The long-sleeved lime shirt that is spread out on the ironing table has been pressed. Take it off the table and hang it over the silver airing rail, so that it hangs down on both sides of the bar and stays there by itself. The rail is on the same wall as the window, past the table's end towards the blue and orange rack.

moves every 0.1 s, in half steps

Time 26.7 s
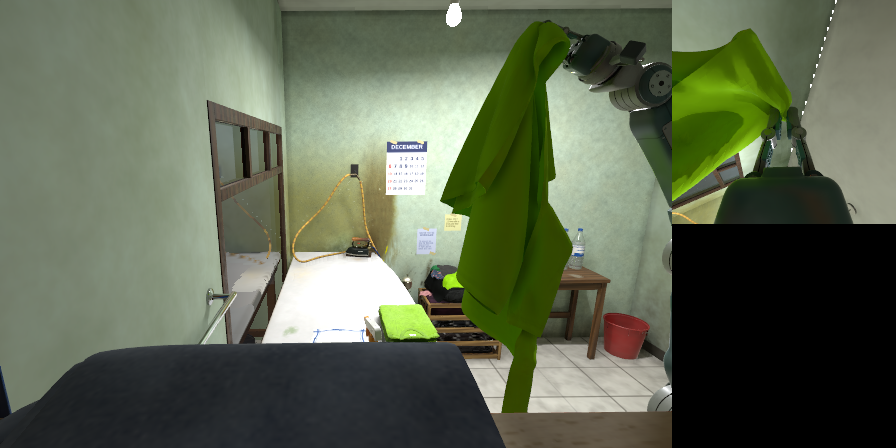C512 R589452411411454499545412482004

hold
hold
hold
hold
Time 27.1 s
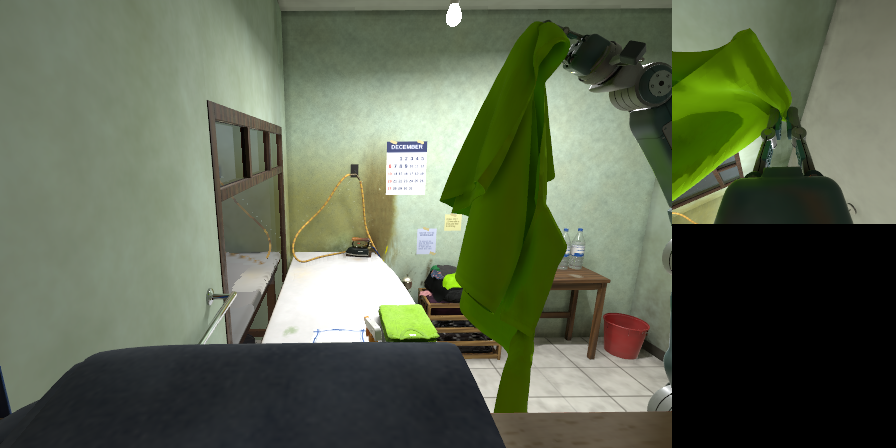C512 R589452411411454499545412482004

hold
hold
hold
hold
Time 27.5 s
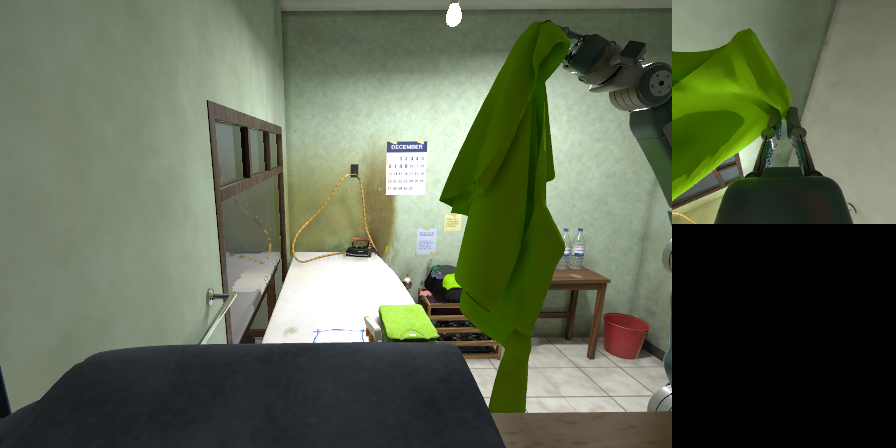C512 R589452411411454499545412482004

hold
hold
hold
hold
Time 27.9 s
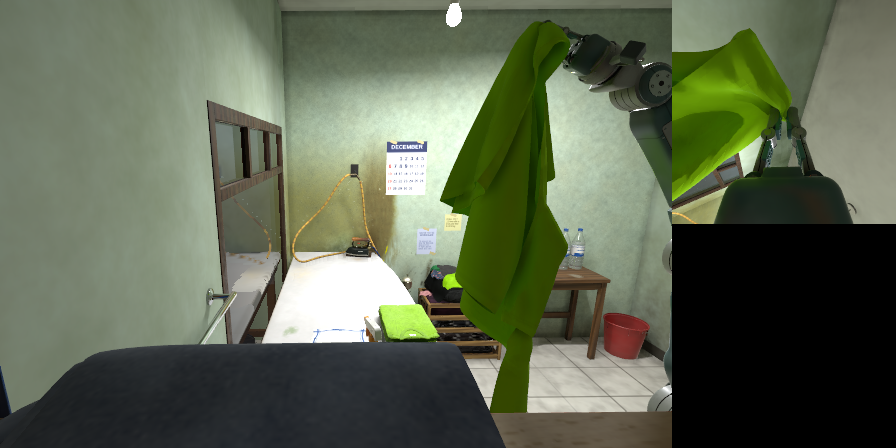C512 R589452411411454499545412482004

hold
hold
hold
hold
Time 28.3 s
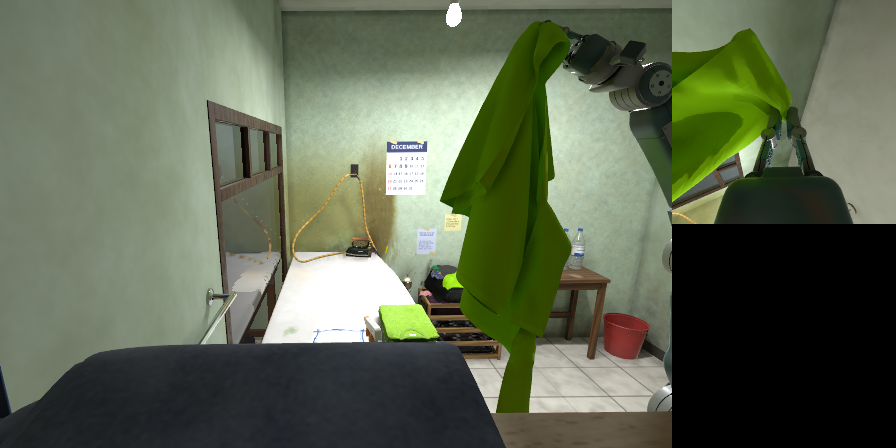C512 R589452411411454499545412482004

hold
hold
hold
hold
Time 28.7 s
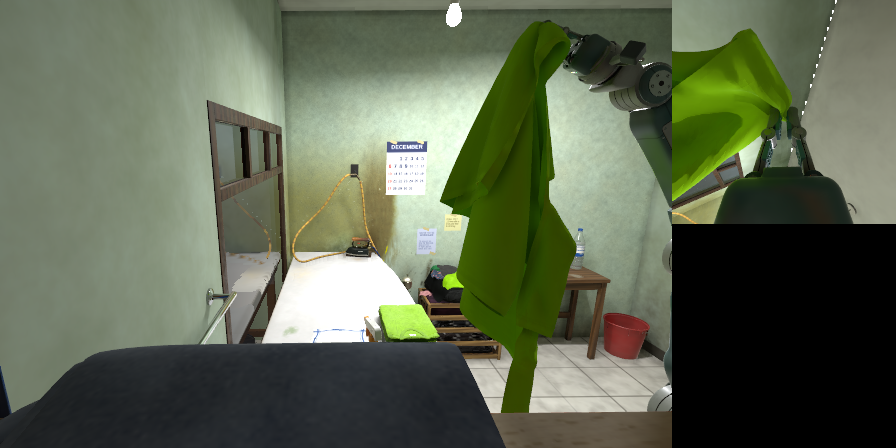C512 R589452411411454499545412482004

hold
hold
hold
hold
hold
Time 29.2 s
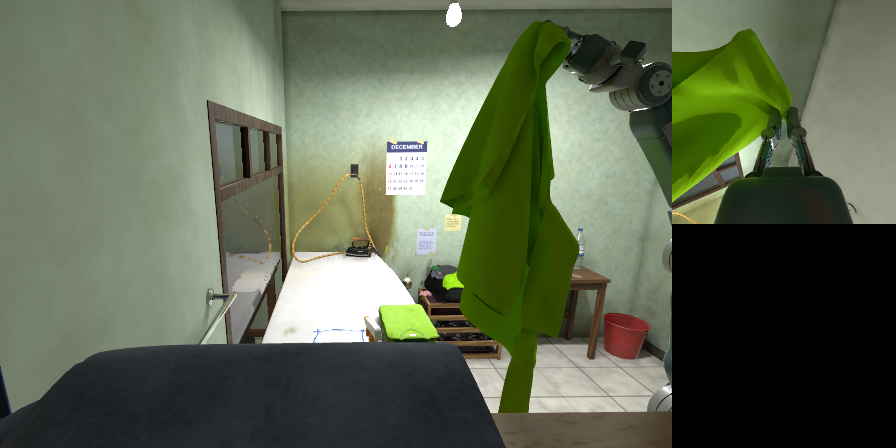C512 R589452411411454499545412482004

hold
hold
hold
hold
